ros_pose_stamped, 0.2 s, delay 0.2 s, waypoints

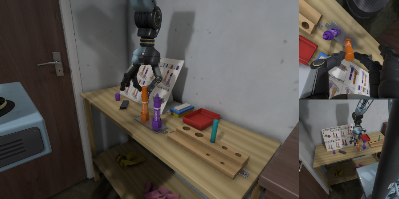R 590 71 967, -2 4 -100, -56 83 4, 20, tips 0 -22 174, 30 95 176, 0 21 177, -30 94 176. Camera 134 -455 1179, 63 69 -36, 74 -67 1
pose: {position: {x: 0.5898, y: 0.0714, z: 0.9673}, orientation: {x: 0.291, y: -0.956, z: -0.022, w: 0.005}}
gripper: {position: 0.0201}
thumb: {thumb_x: 0.0000, thumb_y: -0.0221, thumb_z: 0.1737}
index: {index_x: 0.0303, index_y: 0.0945, index_z: 0.1761}
middle: {middle_x: 0.0000, middle_y: 0.0213, middle_z: 0.1770}
ring: {ring_x: -0.0303, ring_y: 0.0939, ring_z: 0.1760}

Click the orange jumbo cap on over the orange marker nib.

pose: {position: {x: 0.5886, y: 0.0720, z: 0.9697}, orientation: {x: 0.292, y: -0.956, z: -0.022, w: 0.007}}
gripper: {position: 0.0060}
thumb: {thumb_x: 0.0000, thumb_y: -0.0046, thumb_z: 0.1671}
middle: {middle_x: 0.0000, middle_y: -0.0080, middle_z: 0.1642}
ring: {ring_x: -0.0303, ring_y: 0.0940, ring_z: 0.1759}
